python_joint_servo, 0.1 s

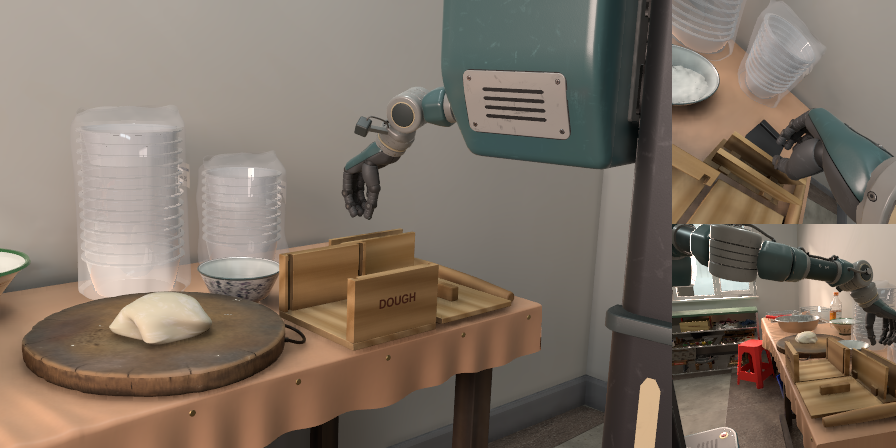R joints 55 58 -62 71 62 -47 20, 649 -406 149, -1 0 -100, 100 -9 -1, 16, tips 15 32 124, 21 63 126, 4 63 125, -12 64 122, -28 66 109. Torso joints 698. Base. Camera -353 757 446, 66 -72 -21, -73 -68 2
arm.servo_j([0.969, 1.009, -1.080, 1.241, 1.076, -0.827, 0.353])
arm.gripper.move(0.016)
arm.move_thumb(0.015, 0.032, 0.124)
arm.move_index(0.021, 0.063, 0.126)
arm.move_middle(0.004, 0.063, 0.125)
arm.move_ring(-0.012, 0.064, 0.122)
arm.move_little(-0.028, 0.066, 0.109)
torso.move(0.698)
base.move(0.000, 0.000, 0.000)

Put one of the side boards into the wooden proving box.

arm.servo_j([0.962, 1.008, -1.079, 1.229, 1.079, -0.815, 0.340])
arm.gripper.move(0.018)
arm.move_thumb(0.015, 0.030, 0.125)
arm.move_index(0.021, 0.064, 0.126)
